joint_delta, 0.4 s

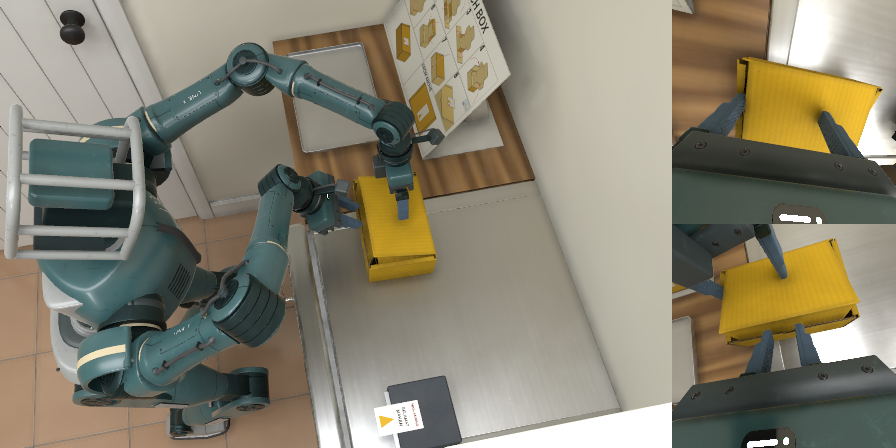R joints 134 4 -117 104 -93 64 -79, 481 28 106, 64 -1 -77, -3 -100 -1, 30. L joints 112 14 -107 59 119 -82 39, 583 67 94, 6 -16 -98, -5 -99 16, 100. Torso joints 252. Base. Camera 373 -557 1262, 5 44 -89, 98 -18 -3

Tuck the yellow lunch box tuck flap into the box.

R550666511578599521468500 L506480469528457517535501
